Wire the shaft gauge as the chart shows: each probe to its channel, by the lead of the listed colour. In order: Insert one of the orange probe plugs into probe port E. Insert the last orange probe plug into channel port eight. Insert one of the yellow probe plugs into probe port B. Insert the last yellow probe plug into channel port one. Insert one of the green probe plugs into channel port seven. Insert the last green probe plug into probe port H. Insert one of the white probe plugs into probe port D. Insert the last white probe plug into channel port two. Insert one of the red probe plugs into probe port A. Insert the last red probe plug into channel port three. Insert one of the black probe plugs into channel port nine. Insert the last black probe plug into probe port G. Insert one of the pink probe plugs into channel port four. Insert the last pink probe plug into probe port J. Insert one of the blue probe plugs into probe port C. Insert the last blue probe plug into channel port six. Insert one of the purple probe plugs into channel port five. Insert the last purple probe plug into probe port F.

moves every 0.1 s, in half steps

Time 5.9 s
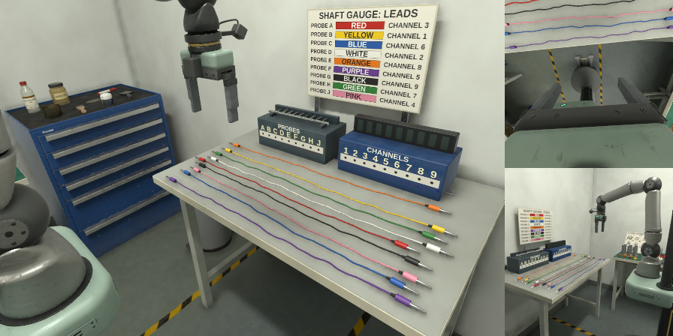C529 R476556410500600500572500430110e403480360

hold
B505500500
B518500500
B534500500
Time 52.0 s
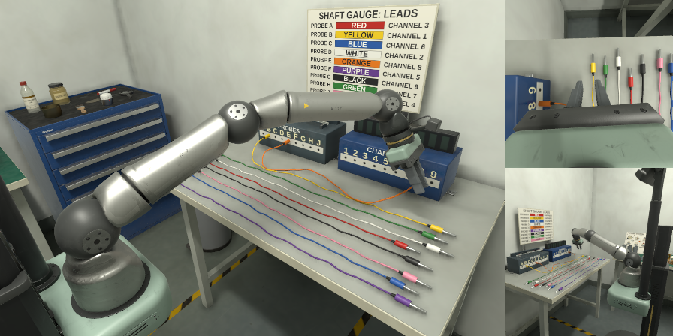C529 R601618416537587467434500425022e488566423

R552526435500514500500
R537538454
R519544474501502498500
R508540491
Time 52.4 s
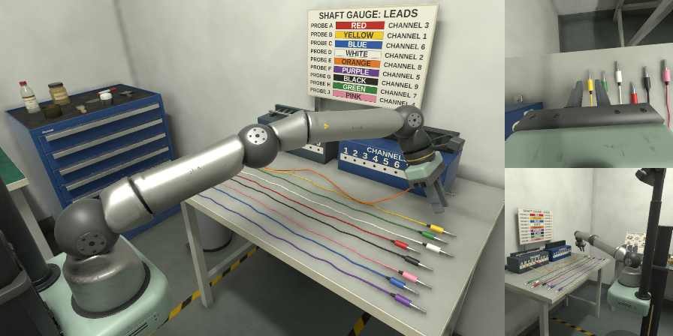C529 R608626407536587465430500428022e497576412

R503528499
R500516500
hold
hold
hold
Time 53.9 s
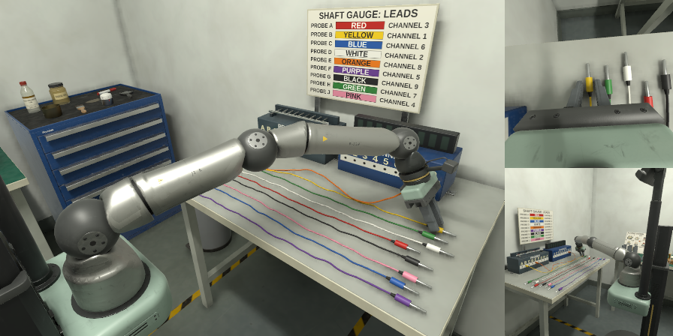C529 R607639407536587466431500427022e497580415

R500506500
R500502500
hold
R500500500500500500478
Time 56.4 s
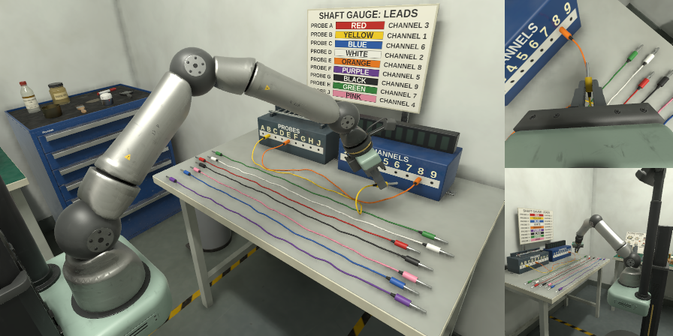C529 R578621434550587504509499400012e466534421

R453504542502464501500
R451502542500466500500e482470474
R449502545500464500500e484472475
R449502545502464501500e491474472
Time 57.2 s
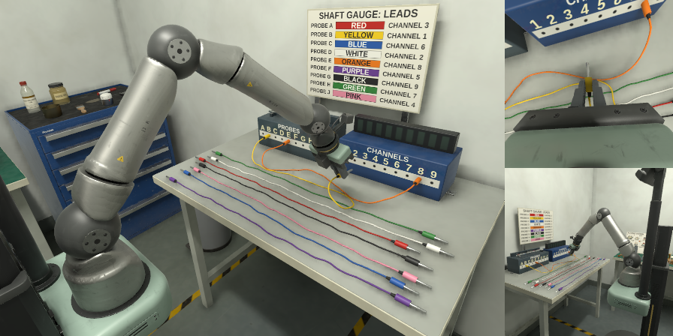C529 R558622452541587528557500418012e461523409

R448502547500472500500
R453504543500482500500
R463504537502490501500
R482502529
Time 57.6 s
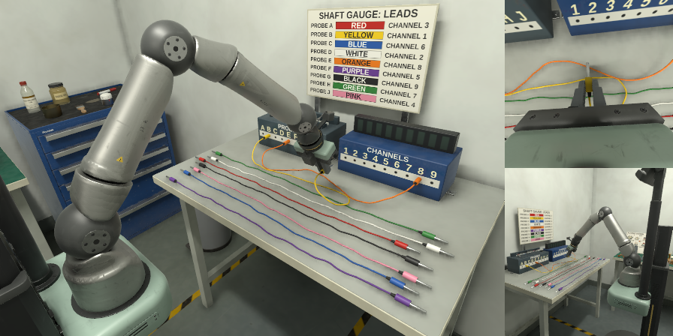C529 R546623462535586536571500430012e459521407

R496504519
R502504508
hold
hold
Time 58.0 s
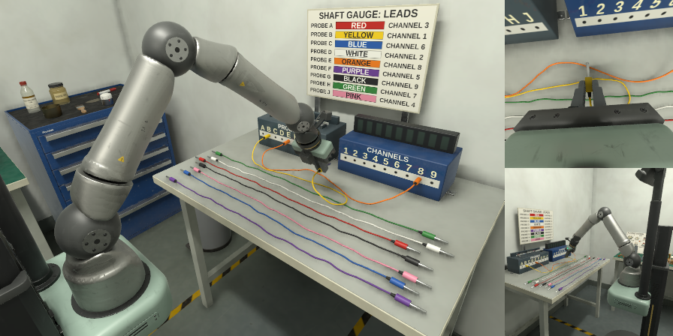C529 R546624465535587536572500430012e460522409

hold
hold
R508500507
R516500516
R527500529
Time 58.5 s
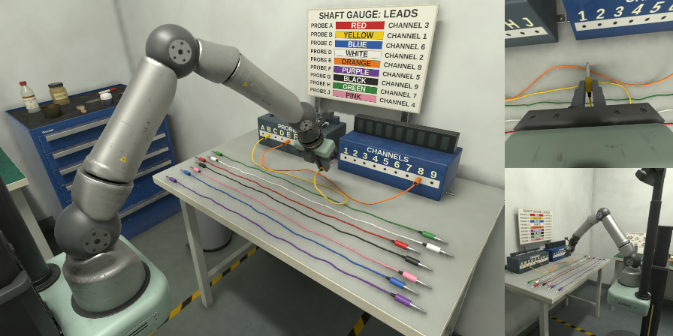C529 R548624467535587536572500430012e461523410

R537500539
R543502545
R542506544
R533512535501498498500
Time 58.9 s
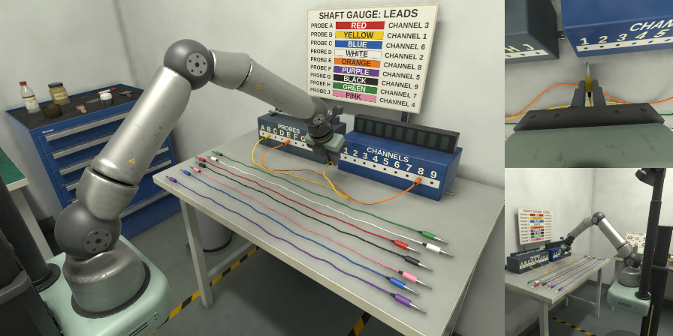C529 R557625477534587536572500430012e466531417

R525520525
R518520517
R514516517
R514508515
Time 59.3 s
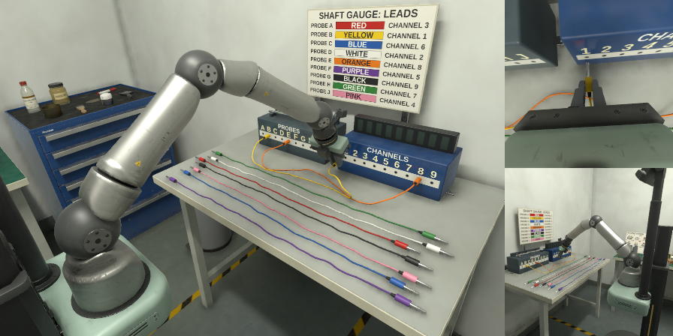C529 R561628481535586536572500431012e470536420

R518504517
R517502519
R517500519
R519500520
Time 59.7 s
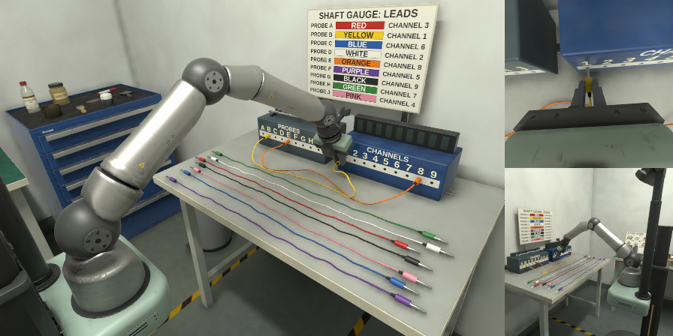C529 R565629484534587536572500431013e472541423

R516500516
R517500519
R518500517
R520500521
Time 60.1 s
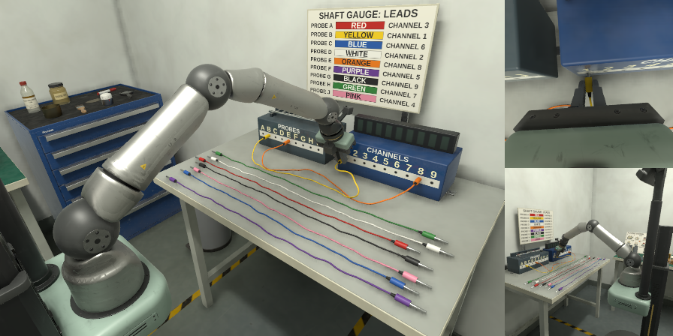C529 R567629486533588534572500431013e473545425

R520500521
R518500517
hold
R509500508
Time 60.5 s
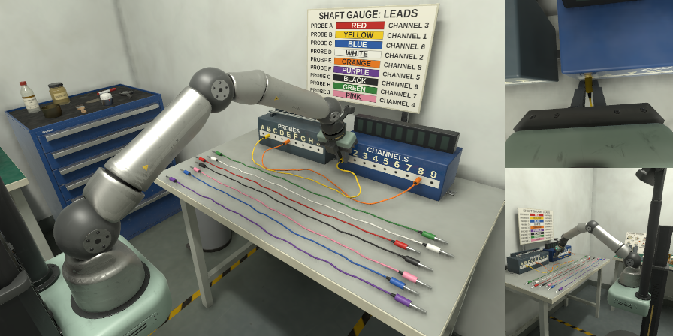C529 R568629488533587535572500431012e475547425

R504500505
R502500501
R497500496
hold
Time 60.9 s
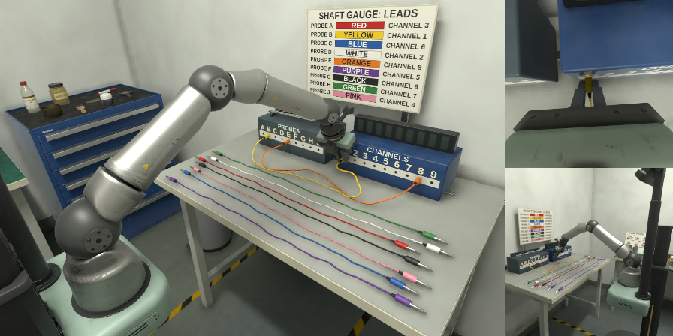C529 R568629488535587536572500431012e474545425

hold
R497498496500500500510
hold
R498498499
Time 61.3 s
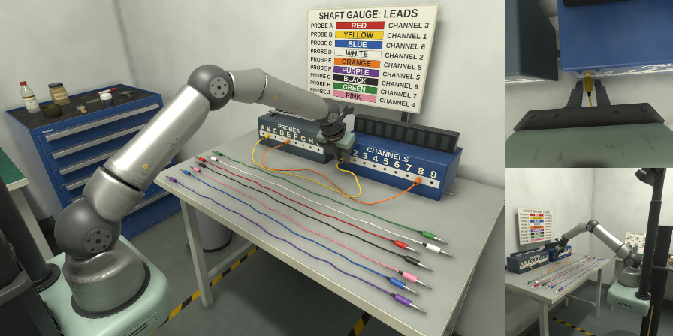C529 R568628487535587536572500431022e474545425

hold
R500500500
R497492496
R494482494
R489464487500502500500
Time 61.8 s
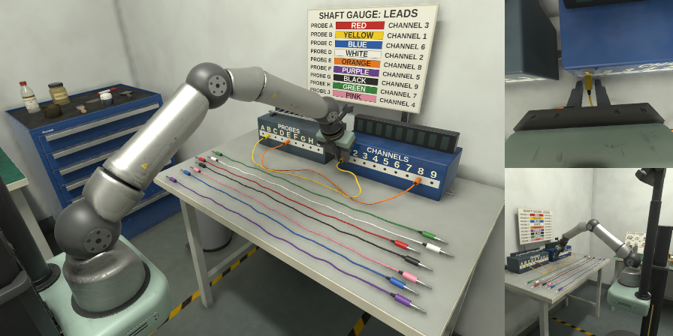C529 R567627486535587536572500431022e473543424

R488450477500506500500
R494448458500516500500
R507456439500526500500
R517476436500530500500e477480501
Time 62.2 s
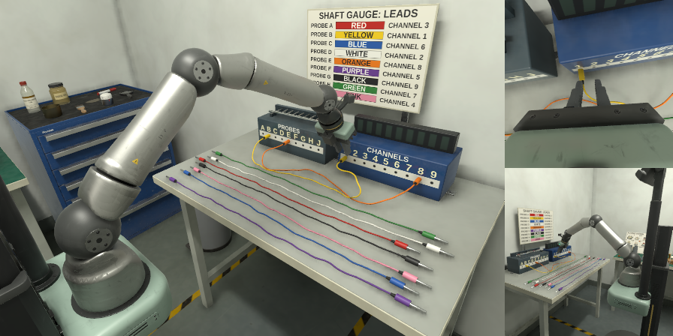C529 R566616478539586532563500423022e467535421

R524492438500534500500
R527502440499536502500
R528502438500536500500
R527504440498534499500
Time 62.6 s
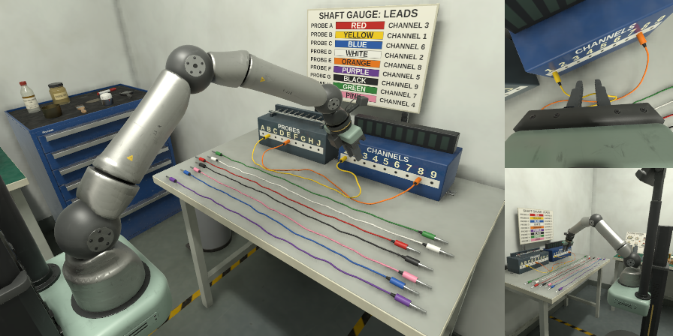C529 R572615464546587521541501409022e465534423

R526504441498534499500
R529502441500536500500
R530502439500536500500
R527502440500534500500
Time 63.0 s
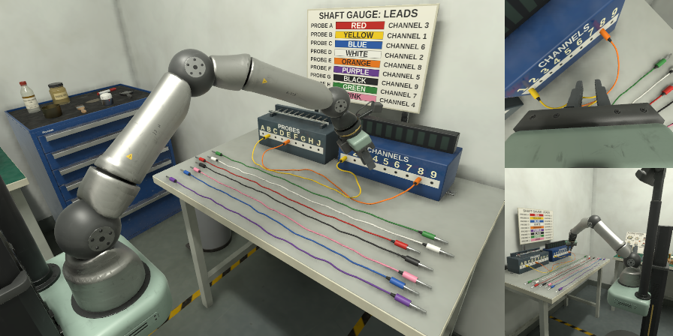C529 R577616452549586510518500402022e465537425

R527502440500534500500
R527502440500534500500
R527504440500534500500
R527502440498536499500
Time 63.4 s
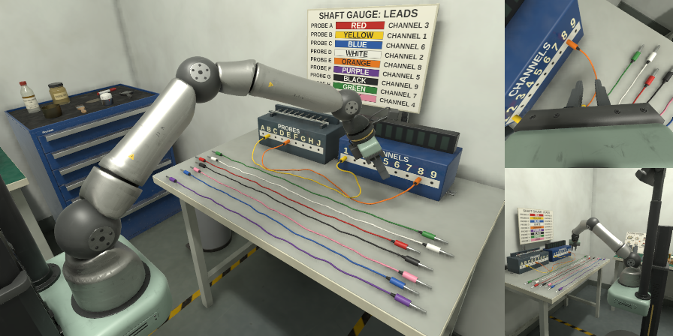C529 R584617437550587495489501401022e468541427

R527502440498536499500
R526504441500534500500
R527502440500534500500
R527502440500536500500
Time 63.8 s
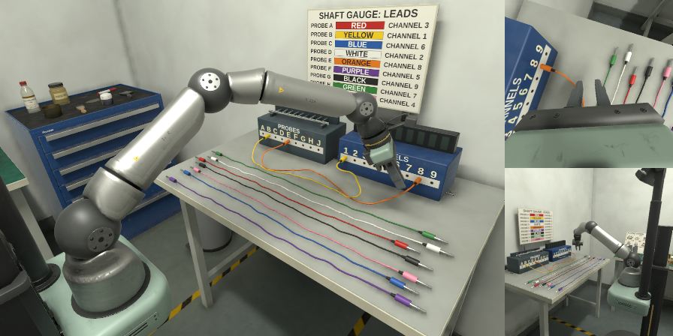C529 R590617424547587482463500407022e474548428

R527502440500536500500
R528504438500534500500
R527506440500532500500
R526520441500528500500
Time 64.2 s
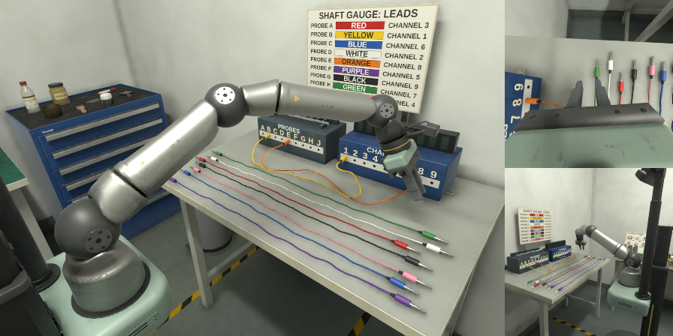C529 R596618410540587470440500420022e482557424

R523536447500522500500
R516544463500514500500
R508542482500506500500e513532501
R502532497e505522507
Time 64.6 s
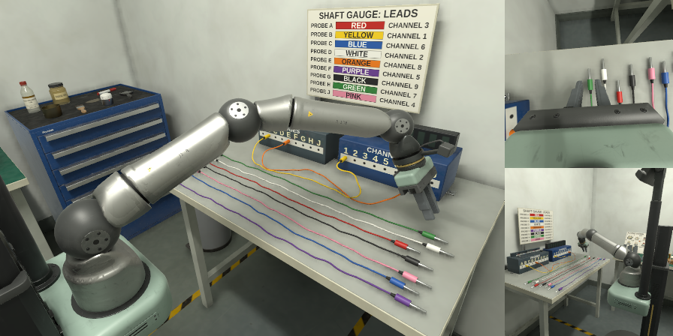C529 R599625402536587466431500428022e488565421

R500520500
R500508500
hold
hold
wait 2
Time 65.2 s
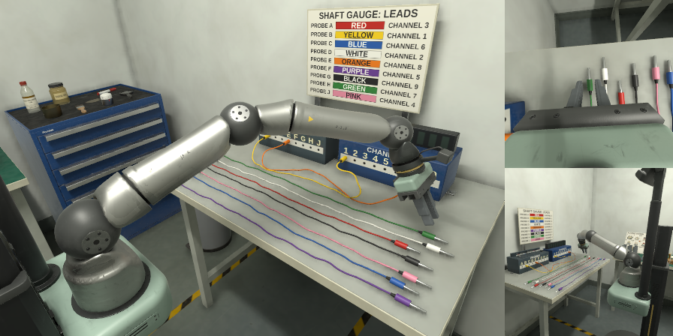C529 R600629402536587466431500428022e489566422

R500508500
R500516500
R499526502
R499534502
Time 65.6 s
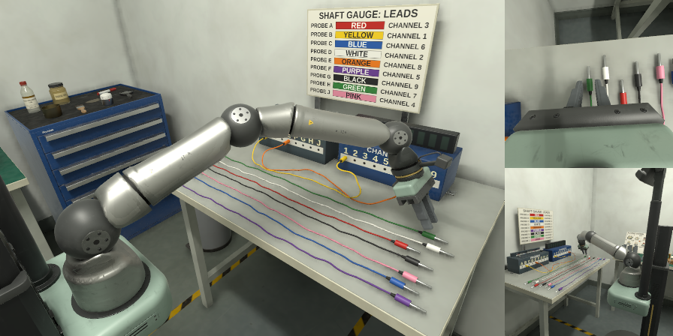C529 R599633402536587466431500428022e489567422

R500538500
R501536498
R500524500
R500514500
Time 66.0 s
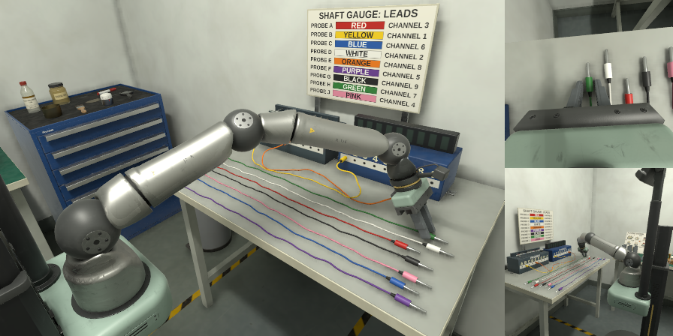C529 R600640402536587466431500428022e490571423

hold
hold
R500500500500500500478
hold
